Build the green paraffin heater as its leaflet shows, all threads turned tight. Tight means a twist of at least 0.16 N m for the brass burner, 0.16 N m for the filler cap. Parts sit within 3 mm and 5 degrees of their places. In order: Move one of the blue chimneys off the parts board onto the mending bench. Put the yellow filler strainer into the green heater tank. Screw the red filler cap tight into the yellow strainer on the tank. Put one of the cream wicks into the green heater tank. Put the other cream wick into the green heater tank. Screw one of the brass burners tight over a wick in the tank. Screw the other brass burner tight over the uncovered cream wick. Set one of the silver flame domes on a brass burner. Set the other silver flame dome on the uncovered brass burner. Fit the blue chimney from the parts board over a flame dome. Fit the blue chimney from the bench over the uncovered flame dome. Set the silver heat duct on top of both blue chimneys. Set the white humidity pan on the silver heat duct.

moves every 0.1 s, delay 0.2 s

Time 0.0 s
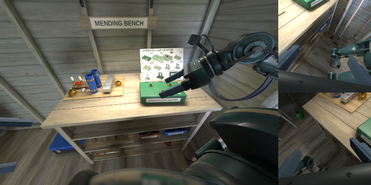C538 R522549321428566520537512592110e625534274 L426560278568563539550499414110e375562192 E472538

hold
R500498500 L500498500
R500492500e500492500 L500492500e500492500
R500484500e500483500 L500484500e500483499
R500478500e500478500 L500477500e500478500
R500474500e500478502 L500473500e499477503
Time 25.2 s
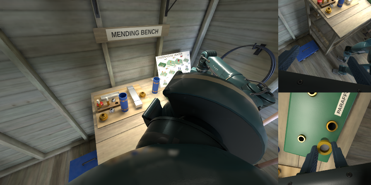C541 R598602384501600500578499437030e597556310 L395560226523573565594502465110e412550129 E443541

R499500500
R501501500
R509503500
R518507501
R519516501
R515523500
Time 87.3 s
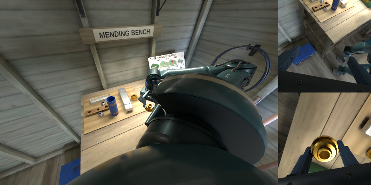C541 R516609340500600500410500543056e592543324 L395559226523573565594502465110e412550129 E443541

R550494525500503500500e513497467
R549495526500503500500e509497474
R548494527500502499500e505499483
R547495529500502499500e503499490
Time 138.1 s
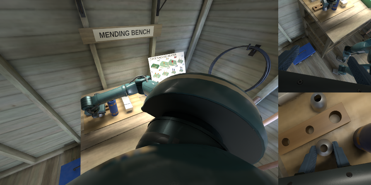C541 R432639348493593536598500521036e507571348 L395559226523573565594502465110e412550129 E443541

R500446500
R503447501500500500500
R511449504500501500500
R521454507500503500500
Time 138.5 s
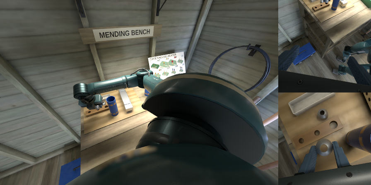C541 R432616348492593536598500521036e508564352 L395559226523573565594502465110e412550129 E443541

R532460510500505500500
R541468512500506500500
R546476514500506499500e540483507
R550482516500507499500e545484504
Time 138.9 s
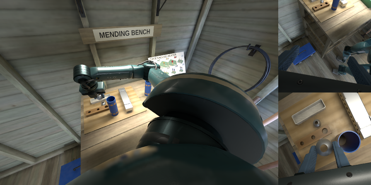C541 R442597352493593536599501516036e515556356 L395559226523573565594502465110e412550129 E443541

R551487516500508500500e548486500
R552490516500508500500e551486496
R552493516499507499500e551485492
R552496516499507499500
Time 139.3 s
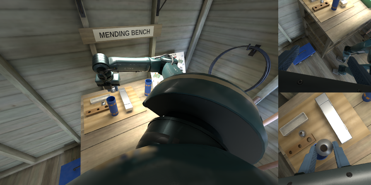C541 R463590358497593537600501506036e534549357 L395559226523573565594502465110e412550129 E443541

R553498516500507500500
R553499516500507500500
R552500516500507500500
R553501516500508500500e545480471
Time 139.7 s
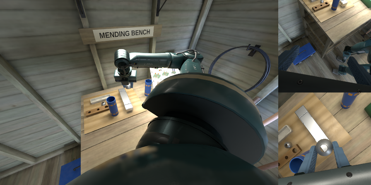C541 R486588366502593537600500496036e557542352 L395559226523573565594502465110e412550129 E443541

R553502516500508500500
R553503516500507500500
R552504516500507499500
R553505516500508499500
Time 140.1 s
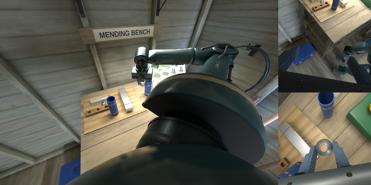C541 R508588373505593536599500485036e577533340 L395559226523573565594502465110e412550129 E443541

R552506516500508500500
R553507516500507500500
R552508515500507500500
R552508515500507500500e513495476
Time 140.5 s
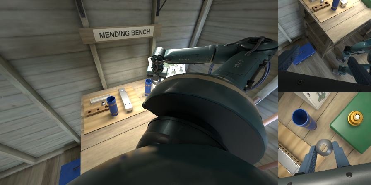C541 R530591380510593535597500474036e589525326 L395559226523573565594502465110e412550129 E443541

R551509516500507500500
R552510516500507499500
R552511515500508499500
R552512515501508500500
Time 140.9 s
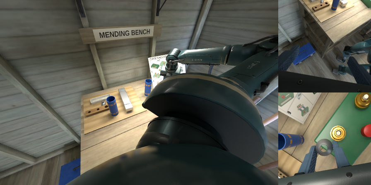C541 R553594387514593534593499464036e594522316 L395559226523573565594502465110e412550129 E443541

R552513516501507500500e504504494
R550513515500507500500e503507497
R548515515500507500500e501508502
R546517514500506499500e499508506
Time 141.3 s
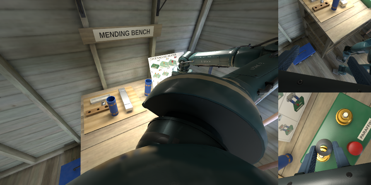C541 R575599394517593533589500454036e596522312 L395559226523573565594502465110e412550129 E443541

R535516510500505499500e499509506
R523515506e499508505
R511509503
R503503501500501500500
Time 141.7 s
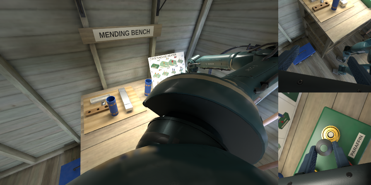C541 R592606399521593531585499447036e596526314 L395559226523573565594502465110e412550129 E443541

hold
hold
R507502503
R513506506
